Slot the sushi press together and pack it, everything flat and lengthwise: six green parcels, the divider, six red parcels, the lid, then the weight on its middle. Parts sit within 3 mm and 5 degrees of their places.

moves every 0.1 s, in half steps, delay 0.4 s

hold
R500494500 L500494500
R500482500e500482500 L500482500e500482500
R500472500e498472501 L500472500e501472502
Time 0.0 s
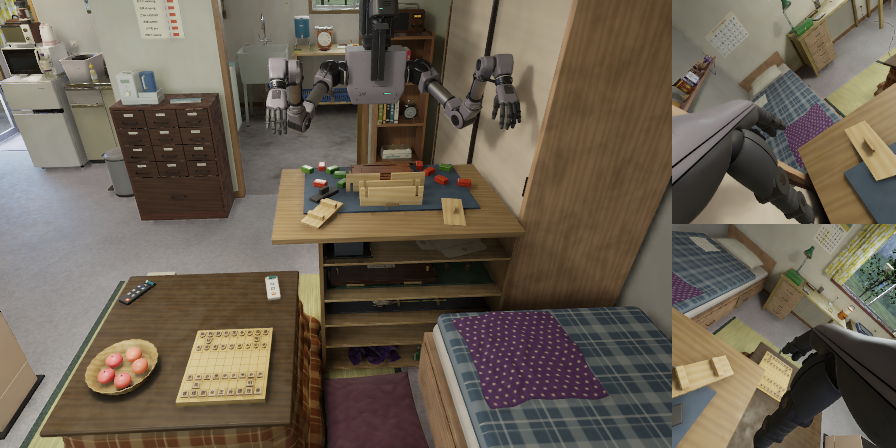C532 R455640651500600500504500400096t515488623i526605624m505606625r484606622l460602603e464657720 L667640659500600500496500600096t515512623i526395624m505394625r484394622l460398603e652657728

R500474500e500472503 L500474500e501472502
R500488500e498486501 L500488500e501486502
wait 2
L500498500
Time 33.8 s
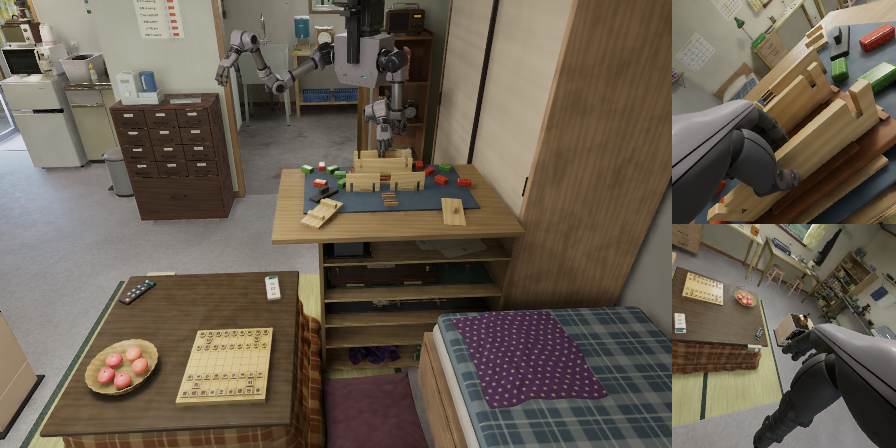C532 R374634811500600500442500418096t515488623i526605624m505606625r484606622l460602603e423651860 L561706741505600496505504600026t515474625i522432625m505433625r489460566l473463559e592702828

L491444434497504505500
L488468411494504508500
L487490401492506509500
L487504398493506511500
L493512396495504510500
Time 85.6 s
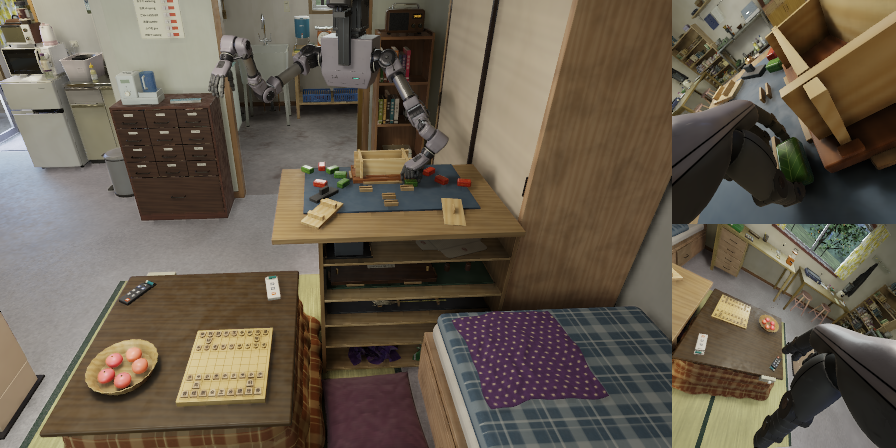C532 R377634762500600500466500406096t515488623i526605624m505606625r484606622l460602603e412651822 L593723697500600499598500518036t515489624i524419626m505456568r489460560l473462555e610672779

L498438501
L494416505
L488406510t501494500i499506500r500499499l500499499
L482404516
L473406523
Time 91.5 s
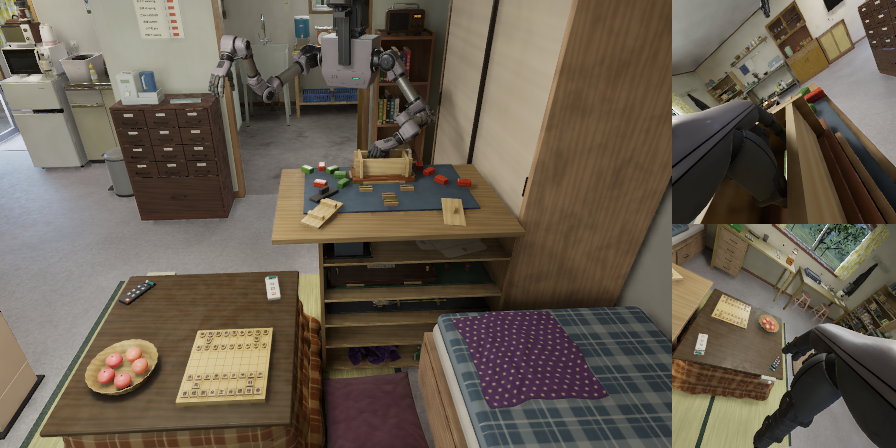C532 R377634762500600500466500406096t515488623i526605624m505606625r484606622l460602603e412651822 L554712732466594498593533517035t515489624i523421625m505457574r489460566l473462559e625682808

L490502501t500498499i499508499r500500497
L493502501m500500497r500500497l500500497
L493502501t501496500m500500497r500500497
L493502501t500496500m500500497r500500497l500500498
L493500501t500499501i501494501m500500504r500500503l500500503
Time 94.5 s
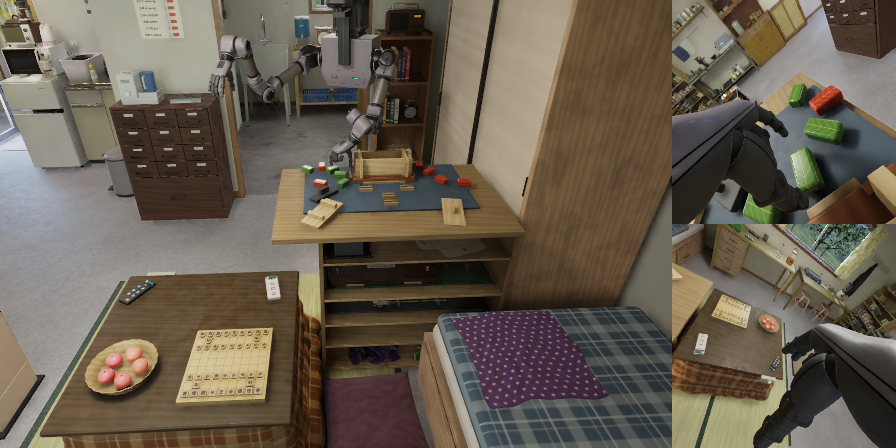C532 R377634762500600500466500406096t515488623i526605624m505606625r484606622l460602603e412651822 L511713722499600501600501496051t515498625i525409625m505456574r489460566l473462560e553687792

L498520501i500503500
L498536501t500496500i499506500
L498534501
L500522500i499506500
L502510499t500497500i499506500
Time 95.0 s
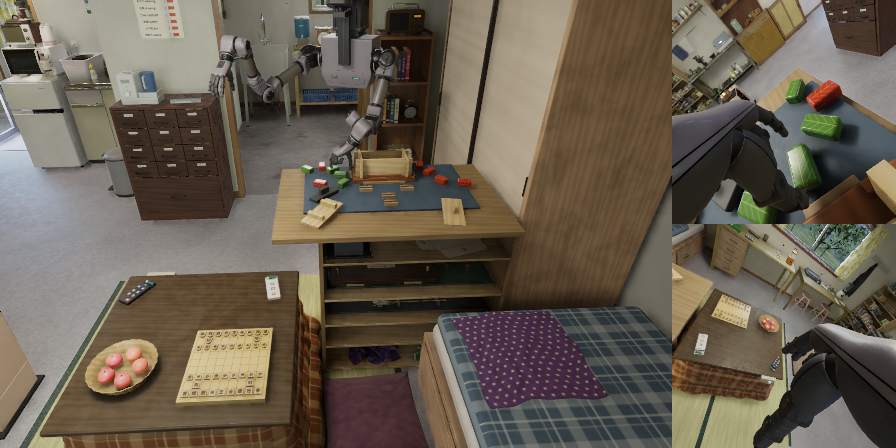C532 R377634762500600500466500406096t515488623i526605624m505606625r484606622l460602603e412651822 L511715722500600500600500496051t515498625i525409625m505456574r489460566l473462560e553687793

Lt500497500i499505500
Lt500497500i499505500
Lt500497500i500499500
Lt501498500i500504500m500500499l500500499
Lt501496500i500506500m500500497r500500497l500500497
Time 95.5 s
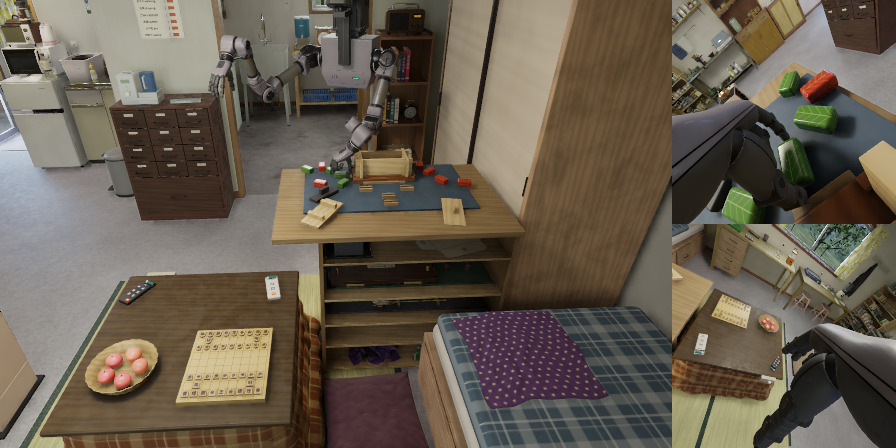C532 R377634762500600500466500406096t515488623i526605624m505606625r484606622l460602603e412651822 L511722722500600500600500496042t515494625i524418625m505456574r489460566l473462560e553688794

Lt500497500
Lt500495500i500506500m500500497r500500497
Lt500494500m500500497r500500497l500500498
Lm500500497l500500498
Lt501494500i500505499m500500497r500499498
hold
L500498500t501494500i500506499m500500498r500499498l500499499
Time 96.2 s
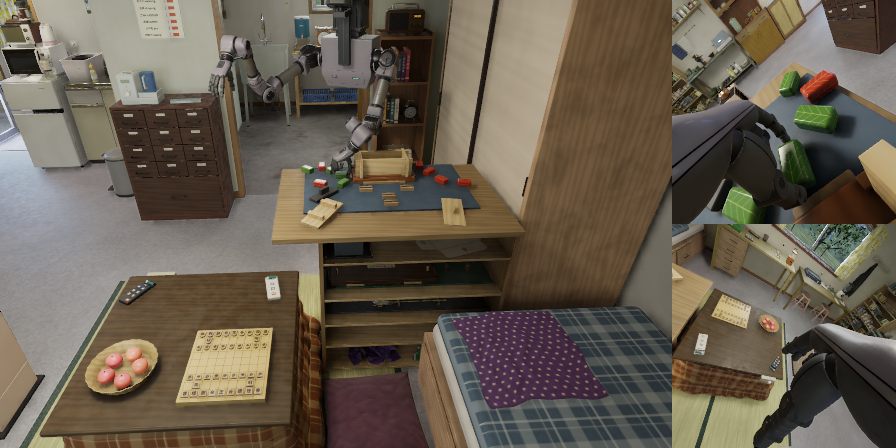C532 R377634762500600500466500406096t515488623i526605624m505606625r484606622l460602603e412651822 L511722722500600500600500496039t515493625i523421626m505456571r489460563l473462557e553688794

L500484500
L499466498
L500438497498498501500
L506416498
L512404495498496501500t500494500l500499499
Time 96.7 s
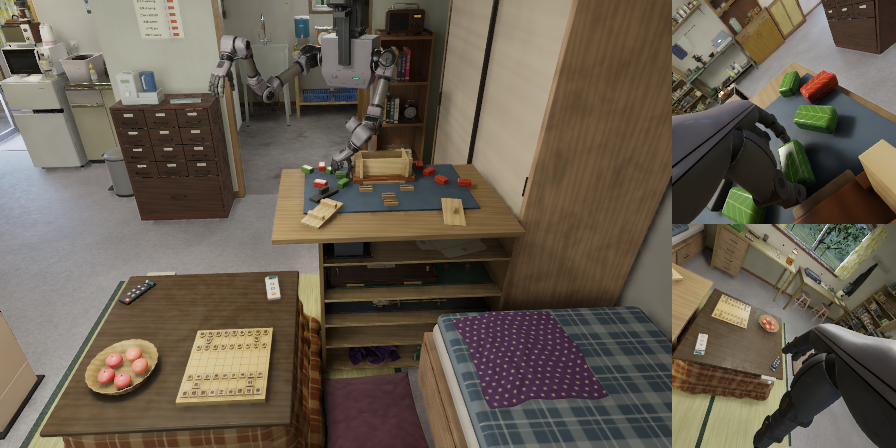C532 R377634762500600500466500406096t515488623i526605624m505606625r484606622l460602603e412651822 L511722722500600500600500496037t515492624i523422625m505456567r488459560l473462555e553688794

L519404492498494504500
L534408487494490508500
L551420480491486511500
L570454480488482513500i500506500
L582486486488480513500
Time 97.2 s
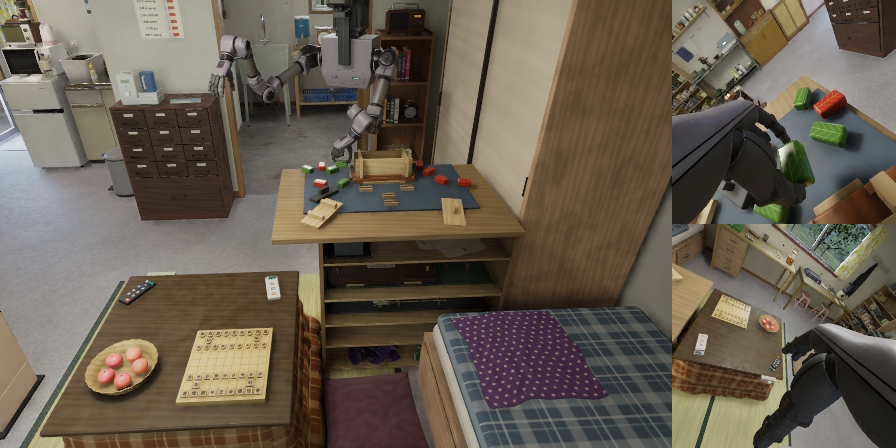C532 R377634762500600500466500406096t515488623i526605624m505606625r484606622l460602603e412651822 L512704722499600499600501498036t515491625i523423625m505456567r488459559l473461554e552686791

L589508506495484507500
L593514526503490497500
L592514540508496494500
L587512544512498492500
L586512545514498491500
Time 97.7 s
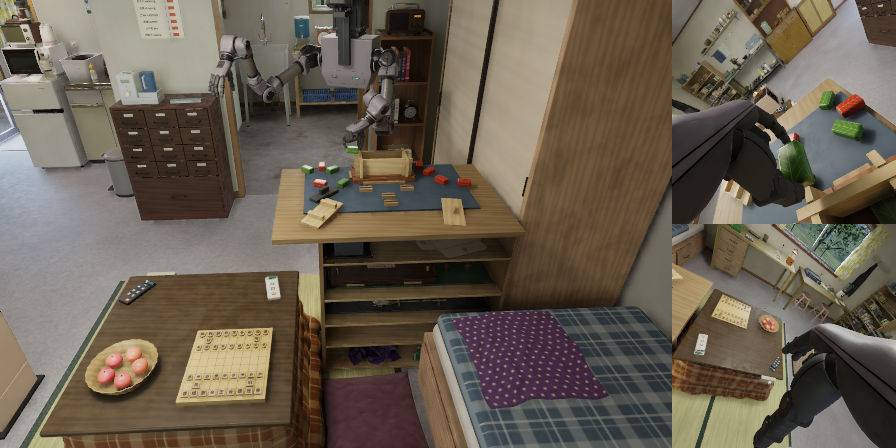C532 R377634762500600500466500406096t515488623i526605624m505606625r484606622l460602603e412651822 L527688717490599488599511511035t514490625i523423626m505456567r488459559l472460553e571687787

L579510543512500490500
L559508536509500492500
L538504523507500496500t501493500i500506499
L518502511
L505500503502500499500
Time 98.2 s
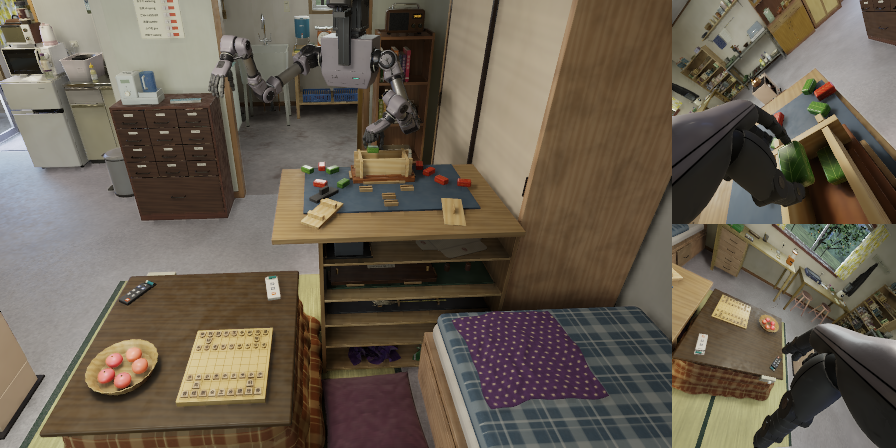C532 R377634762500600500466500406096t515488623i526605624m505606625r484606622l460602603e412651822 L551691727496600495598505517035t514490625i523424626m505456567r488459559l472460553e606686794

hold
L499500498
L500502497
L500512500
L500524500
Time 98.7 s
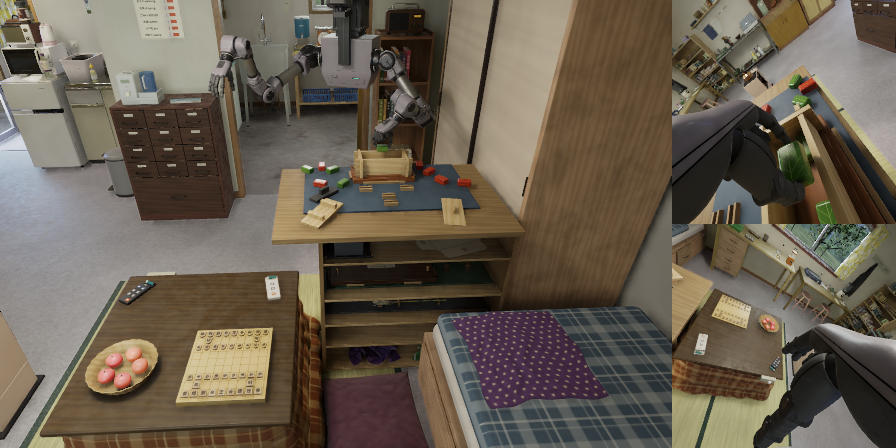C532 R377634762500600500466500406096t515488623i526605624m505606625r484606622l460602603e412651822 L561692733500600500598500517034t515490625i523424626m505456567r488459559l472460553e622679798

L498544501
L497556500
L497560500500502500500
L500554500
L500542500
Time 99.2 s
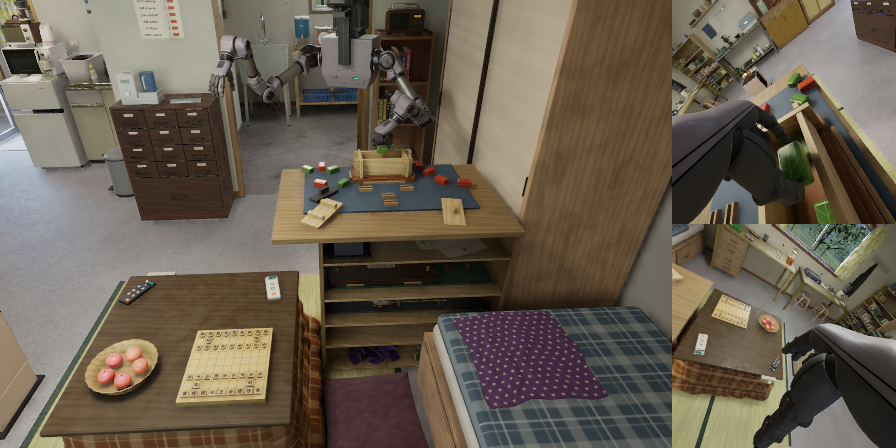C532 R377634762500600500466500406096t515488623i526605624m505606625r484606622l460602603e412651822 L561695733500600500598500517033t515489625i523425626m505456567r488459559l472460553e621680799

L500530500
L500514500
hold
L500500500
hold
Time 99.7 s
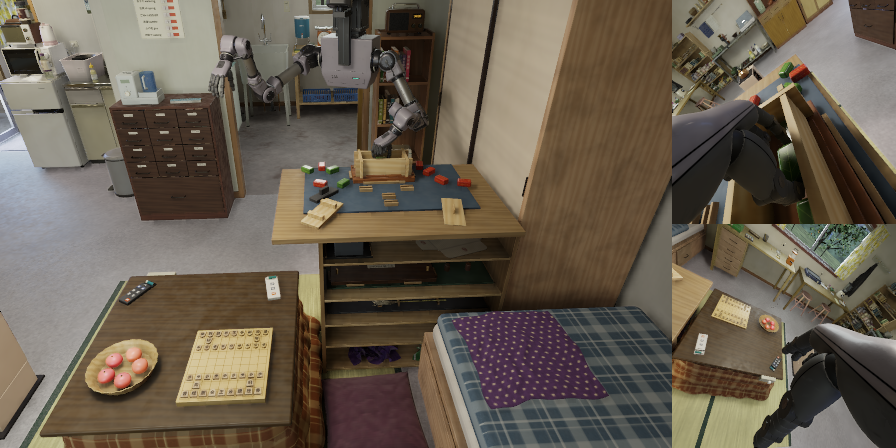C532 R377634762500600500466500406096t515488623i526605624m505606625r484606622l460602603e412651822 L560709733500600500599500517033t515489625i523425626m505456567r488459559l472460553e616686804

Lt500495500i500504500
L500498500t500498500i500501500
Lt500501500i500499500
L499498498
Lt500501500
Lt500501500i500499500
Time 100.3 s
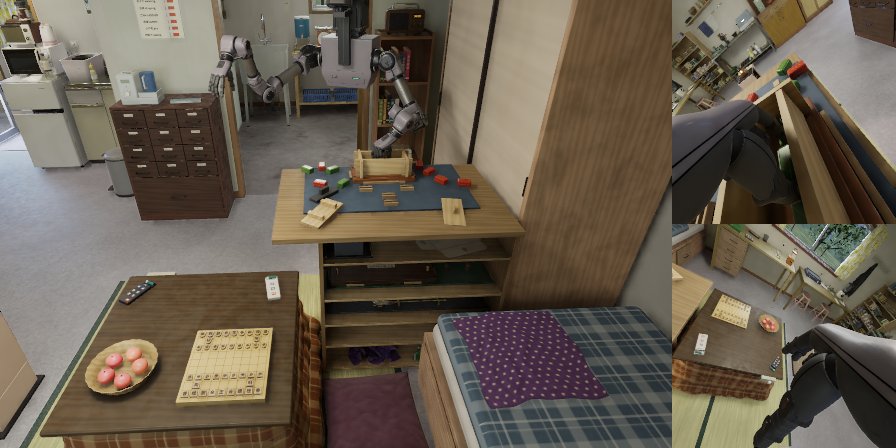C532 R377634762500600500466500406096t515488623i526605624m505606625r484606622l460602603e412651822 L560711733500600500599500517033t515489625i523424626m505456567r488459559l472460553e615687805

Lt500503500i500497500
L500498500t501508500i501491500m500500502r500501502l500501502
L500496500i501490500m500500505r500501505l500501504
Lt501504500i501493500m500500506r500501505l500501504
L500498500t500500499m500500505r500500505l500501504
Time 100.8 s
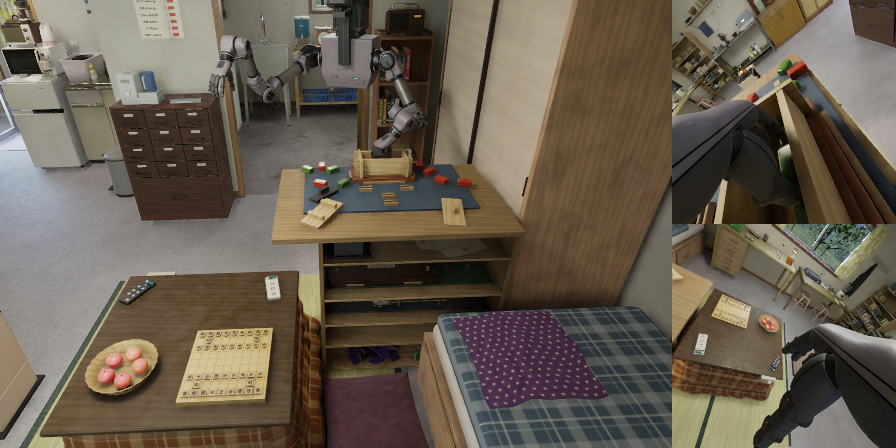C532 R377634762500600500466500406096t515488623i526605624m505606625r484606622l460602603e412651822 L560711733500600500599500517036t514491625i523423626m505456567r488459559l472460553e615687805

Lt500498500r500500503
Lt500497500
L500498500t500502500i501497500m500500501
L500486500
L502470499i500497500
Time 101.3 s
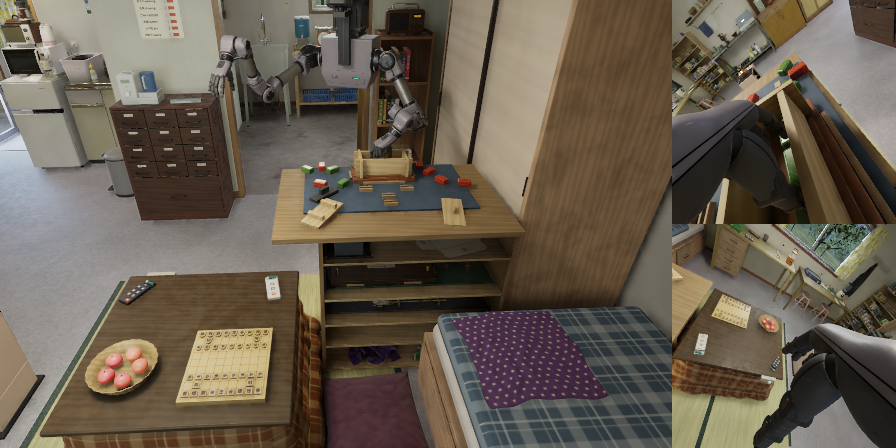C532 R377634762500600500466500406096t515488623i526605624m505606625r484606622l460602603e412651822 L560710733500600500599500517048t515498625i524412626m505457573r489460564l473462558e615687805

L504448492
L504434486
L503444482
L503464485500500500500
L502484493
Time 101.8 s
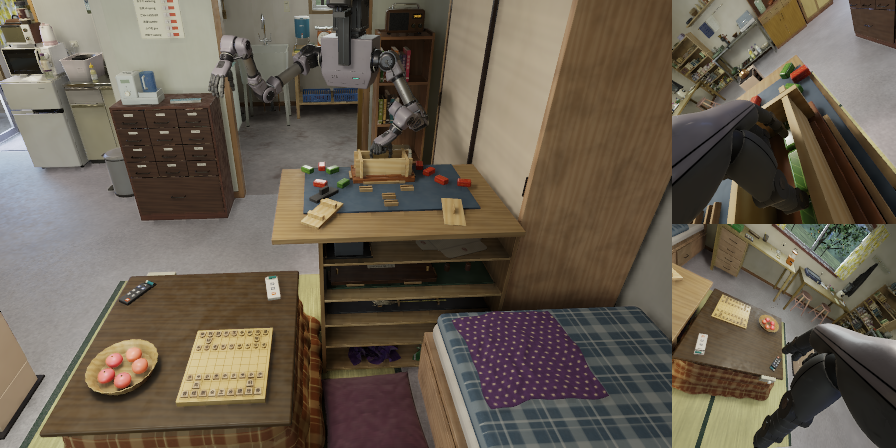C532 R377634762500600500466500406096t515488623i526605624m505606625r484606622l460602603e412651822 L560706733500600500599500517050t515498624i524409626m505457574r489460566l473462559e616686803

L500494497
hold
hold
L500502500500496500500
L500500500500488500500
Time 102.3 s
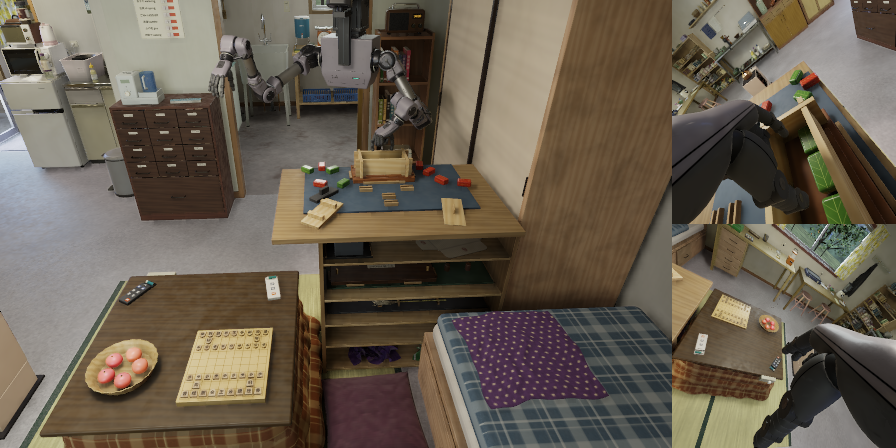C532 R377634762500600500466500406096t515488623i526605624m505606625r484606622l460602603e412651822 L561695729500600500599500517051t515499624i525409626m505457574r489460566l473462559e618681796

L498500501500478500500
L500500500500472500500
L500500500500468500500
L500500500500466500500
L500500500500464500500
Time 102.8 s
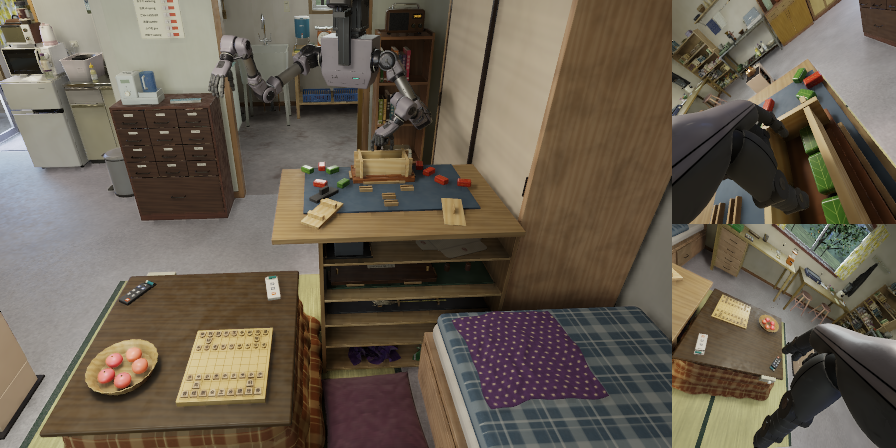C532 R377634762500600500466500406096t515488623i526605624m505606625r484606622l460602603e412651822 L561695729500600500597500523051t515499624i525409626m505457574r489460566l473462559e618681797

L501500502499464498500
L500500500499464498500
L500502500500466500500
L500500500500466500500
L500500500500468500500
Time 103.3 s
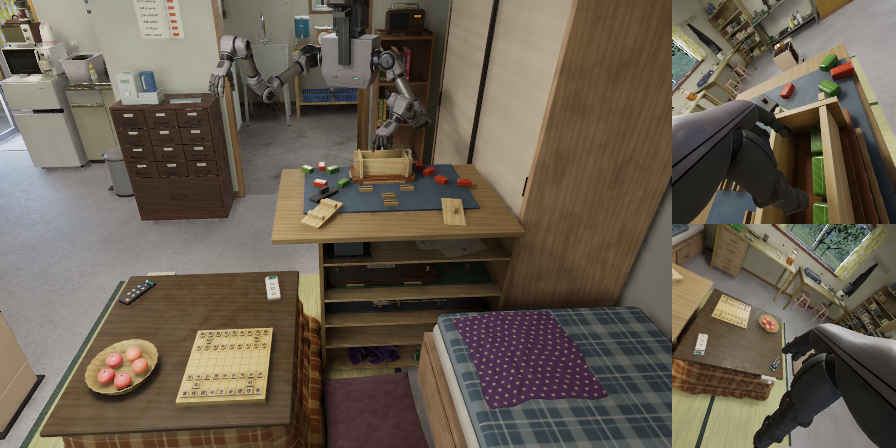C532 R377634762500600500466500406096t515488623i526605624m505606625r484606622l460602603e412651822 L561695729500600500585500552051t515499624i525409626m505457574r489460566l473462559e618684802

L498500501500476500500
L498500501499486498500
hold
L500500500500498500500
L502500499
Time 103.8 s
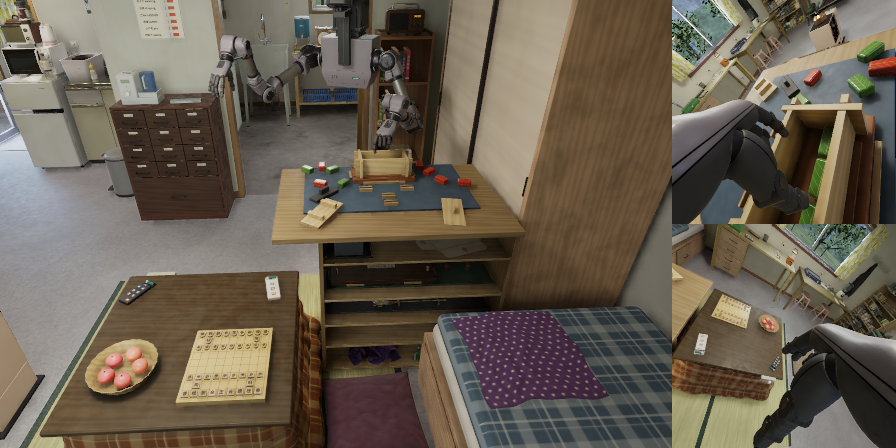C532 R377634762500600500466500406096t515488623i526605624m505606625r484606622l460602603e412651822 L561695729500600500565500576051t515499624i525409626m505457574r489460566l473462559e610690807

hold
hold
B501498502
B504493506
B507488511
